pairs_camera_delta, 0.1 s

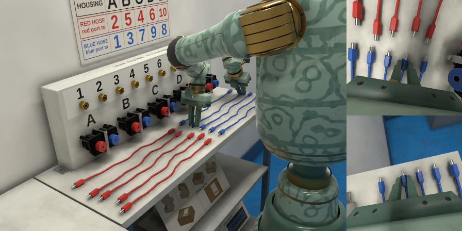R 325 -113 1568, 36 61 71, 80 20 -57, 15. L 81 30 1282, -6 97 24, -79 -19 58, 15. Base. Camera 554, -6 -92 -40

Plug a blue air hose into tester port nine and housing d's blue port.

R: position x=+0 y=+0 z=+1 rotation rx=+0.0 ry=-0.2 rz=+0.2 grip=-15 | L: position x=+1 y=-2 z=+0 grip=-15
